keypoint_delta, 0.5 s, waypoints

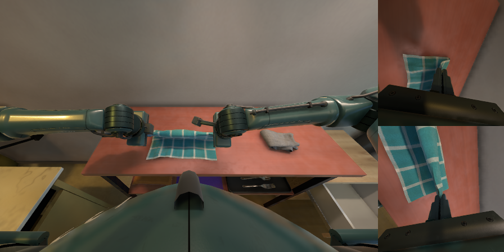R 108 396 321, 2 86 51, 2 -51 86, 2. L -164 394 326, 2 86 51, 2 -51 86, 2. Base. Head 0 47. Camera 1268, 0 73 68, 100 0 0

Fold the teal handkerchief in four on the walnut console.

R497566437502499507502482526 L499565437500481524500499505 B500500500
